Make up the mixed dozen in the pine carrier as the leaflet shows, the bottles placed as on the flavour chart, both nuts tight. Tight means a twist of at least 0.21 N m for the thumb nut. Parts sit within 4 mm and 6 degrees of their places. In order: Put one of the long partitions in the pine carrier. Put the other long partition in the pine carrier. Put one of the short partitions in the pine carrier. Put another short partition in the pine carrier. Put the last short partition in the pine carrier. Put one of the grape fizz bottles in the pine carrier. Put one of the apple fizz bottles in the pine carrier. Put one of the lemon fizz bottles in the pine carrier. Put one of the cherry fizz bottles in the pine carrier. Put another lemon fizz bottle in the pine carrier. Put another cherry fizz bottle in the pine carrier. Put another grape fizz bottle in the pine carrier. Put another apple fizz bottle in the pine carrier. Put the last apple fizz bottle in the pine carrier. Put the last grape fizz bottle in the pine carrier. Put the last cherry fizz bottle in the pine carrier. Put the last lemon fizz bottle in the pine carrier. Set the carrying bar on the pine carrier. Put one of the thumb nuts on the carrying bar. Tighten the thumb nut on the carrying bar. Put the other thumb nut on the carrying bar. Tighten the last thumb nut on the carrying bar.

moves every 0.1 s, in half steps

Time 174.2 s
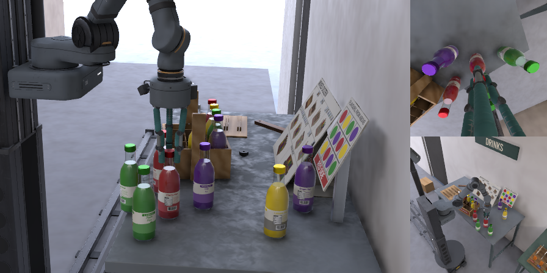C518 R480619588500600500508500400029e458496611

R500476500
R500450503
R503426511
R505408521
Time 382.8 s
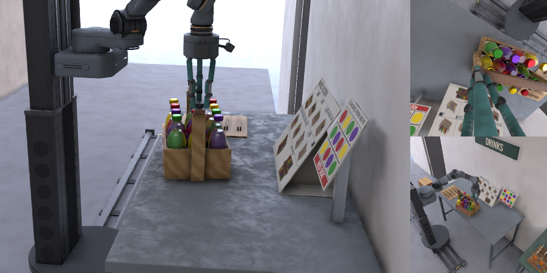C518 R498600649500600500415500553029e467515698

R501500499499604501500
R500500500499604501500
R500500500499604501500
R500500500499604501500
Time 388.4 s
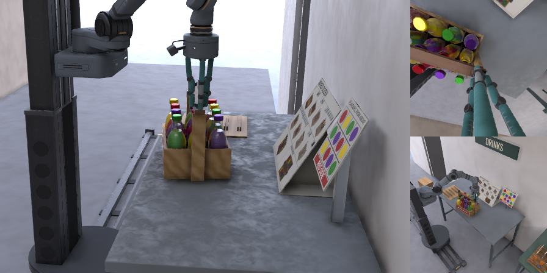C518 R497600649500600500591500459030e461510693

R500500500500568500500
R501500499500588500500
R501500499500598500500
R501500499500602500500
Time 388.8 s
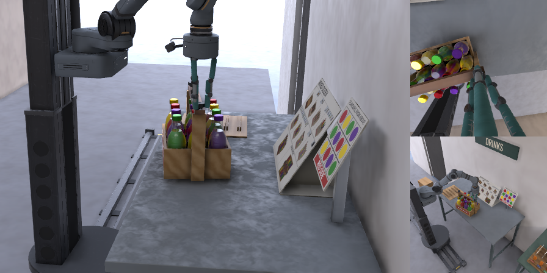C518 R498600649501600500545500411029e462510694

R501500499501604501500
R500500500501604501500
R500500500499604501500
R500500500499602501500e513506512
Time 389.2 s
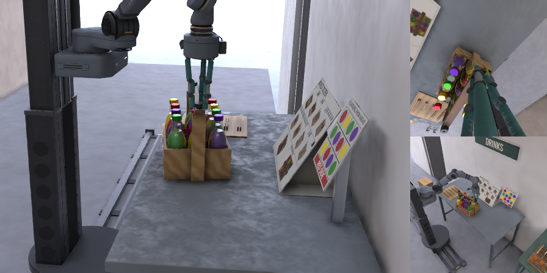C518 R498600649500600500467500406029e463511695

R500500500500604500500
R500500500499604501500
R500500500499604501500
R500500500500604500500
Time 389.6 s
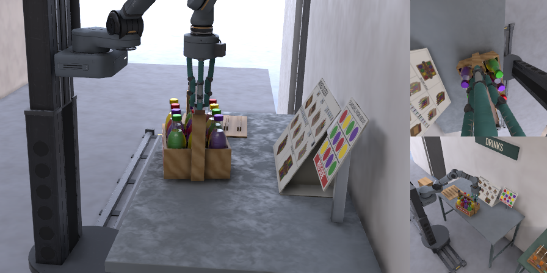C518 R498600649500600500409500458029e465512697

R500500500500602500500
R500500500500604500500
R500500500500604500500
R500500500501604501500
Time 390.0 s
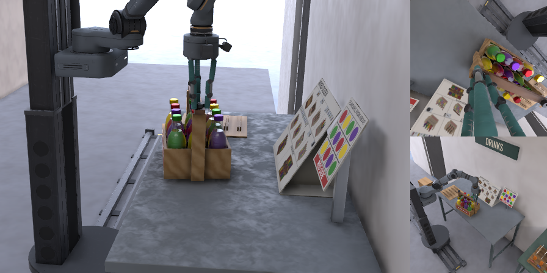C518 R498600649500600500406501535029e466514698

R500500500501604501500
R501500501499604501500
R501500501499604501500
R501500501500604500500
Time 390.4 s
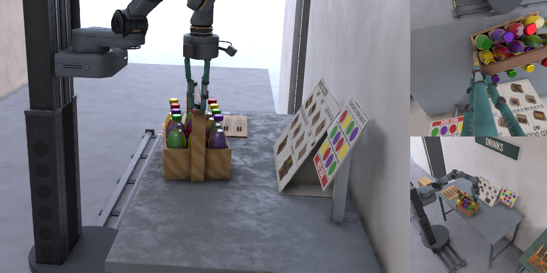C518 R497600649500600500460500592029e467516699

R501500501500602500500
R501500501501604501500
R501500501501604501500
R501500501500600500500
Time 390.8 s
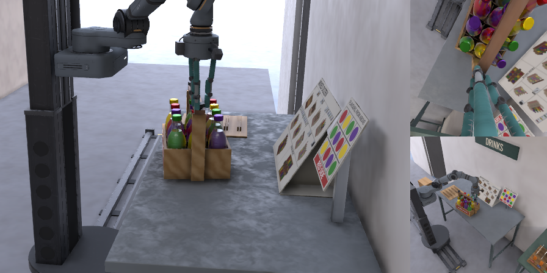C518 R497600649500600500537500593029e468519700

R501500501500588500500
R501500501501574501500
R503500500501548501500
R503500500500520500500
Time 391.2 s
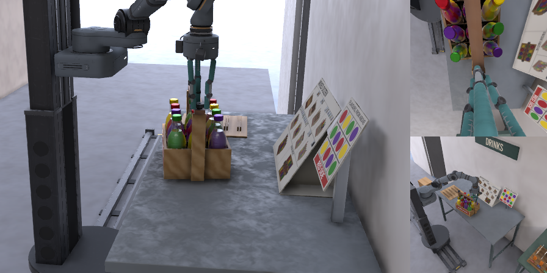C518 R497600649500600500575500566029e469521700

hold
hold
R503500500500500500515
R503500500500500500508
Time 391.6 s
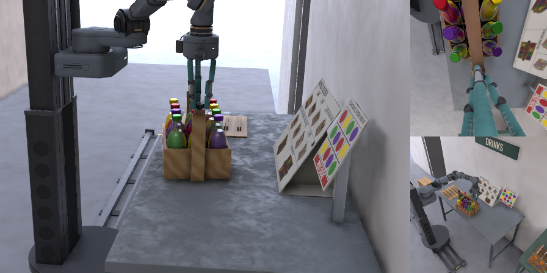C518 R497600649500600500576500565031e469521700

hold
hold
R499500501500492500500
R500500500500470500500
